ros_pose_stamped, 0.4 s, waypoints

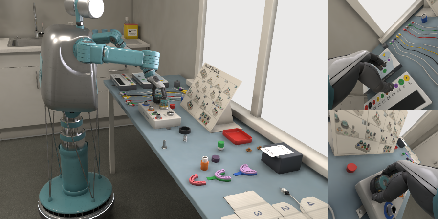R 479 -159 76, 1 0 -100, 41 -91 0, 53, tips 16 9 124, 24 78 126, 6 77 125. L 451 309 165, 0 0 -100, -100 0 0, 54, tips 15 -12 124, 24 -81 125, 6 -81 125. Base. Camera -185 -1861 716, 36 86 -36, 93 -37 3
right_pose: {position: {x: 0.4792, y: -0.1588, z: 0.0756}, orientation: {x: 0.978, y: 0.209, z: 0.003, w: 0.000}}
right_gripper: {position: 0.0531}
right_thumb: {thumb_x: 0.0158, thumb_y: 0.0095, thumb_z: 0.1244}
right_index: {index_x: 0.0237, index_y: 0.0779, index_z: 0.1256}
right_middle: {middle_x: 0.0062, middle_y: 0.0772, middle_z: 0.1252}
left_pose: {position: {x: 0.4507, y: 0.3093, z: 0.1654}, orientation: {x: 0.707, y: -0.707, z: 0.000, w: 0.001}}
left_gripper: {position: 0.0537}
left_thumb: {thumb_x: 0.0152, thumb_y: -0.0122, thumb_z: 0.1242}
left_index: {index_x: 0.0242, index_y: -0.0808, index_z: 0.1250}
left_middle: {middle_x: 0.0060, middle_y: -0.0811, middle_z: 0.1252}
base: {forward: 0.0000, left: 0.0000, turn_left: 0.000}

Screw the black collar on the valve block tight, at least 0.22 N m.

right_pose: {position: {x: 0.4788, y: -0.1583, z: 0.0755}, orientation: {x: 0.968, y: 0.253, z: -0.002, w: -0.001}}
right_gripper: {position: 0.0595}
right_thumb: {thumb_x: 0.0159, thumb_y: 0.0055, thumb_z: 0.1244}
right_index: {index_x: 0.0243, index_y: 0.0819, index_z: 0.1256}
right_middle: {middle_x: 0.0061, middle_y: 0.0813, middle_z: 0.1251}
left_pose: {position: {x: 0.4506, y: 0.3095, z: 0.1653}, orientation: {x: 0.707, y: -0.707, z: 0.000, w: 0.001}}
left_gripper: {position: 0.0539}
left_thumb: {thumb_x: 0.0153, thumb_y: -0.0122, thumb_z: 0.1242}
left_index: {index_x: 0.0242, index_y: -0.0810, index_z: 0.1251}
left_middle: {middle_x: 0.0060, middle_y: -0.0812, middle_z: 0.1252}
